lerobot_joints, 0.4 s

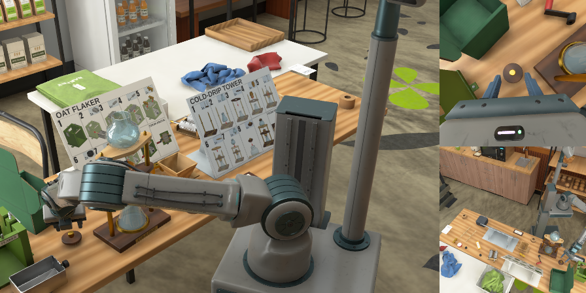R joints 60 74 -50 83 45 27 33, -31 -647 77, -41 -27 -87, -54 84 0, 52. Torso joints 609. Base. Camera 1007 189 1119, -80 -28 -52, -33 94 0
{"j1.pos": 60.3, "j2.pos": 73.7, "j3.pos": -49.7, "j4.pos": 83.1, "j5.pos": 45.2, "j6.pos": 27.5, "j7.pos": 33.2, "grip.pos": 47, "t1.pos": 608.8, "forward.pos": 0.0, "left.pos": 0.0, "turn_left.pos": 0.0}

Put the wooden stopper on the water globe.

{"j1.pos": 63.7, "j2.pos": 78.4, "j3.pos": -47.9, "j4.pos": 78.2, "j5.pos": 45.9, "j6.pos": 26.1, "j7.pos": 33.7, "grip.pos": 47, "t1.pos": 608.8, "forward.pos": 0.0, "left.pos": 0.0, "turn_left.pos": 0.0}
